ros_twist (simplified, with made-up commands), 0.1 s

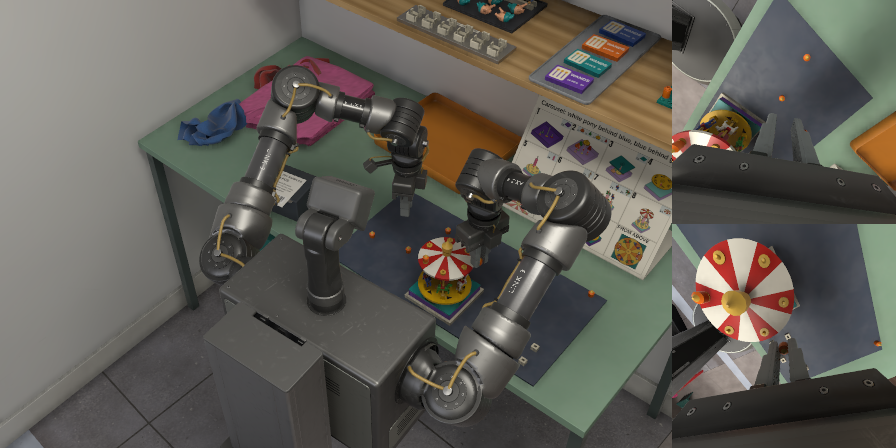R 489 -65 171, 1 0 -100, 94 -33 1, 13. L 542 166 158, 0 0 -100, 92 39 0, 22. Base. Camera -653 -635 1566, 53 46 -71, 61 -79 -5

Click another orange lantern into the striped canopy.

right_twist: {linear: {x: -0.044, y: 0.061, z: 0.010}, angular: {x: 0.03, y: 0.03, z: 0.12}}
right_gripper: {position: 0.000}
left_twist: {linear: {x: 0.000, y: 0.000, z: 0.000}, angular: {x: 0.00, y: 0.00, z: 0.00}}
left_gripper: {position: 0.022}
cmd_vel: {linear: {x: 0.000, y: 0.000}, angular: {z: 0.00}}
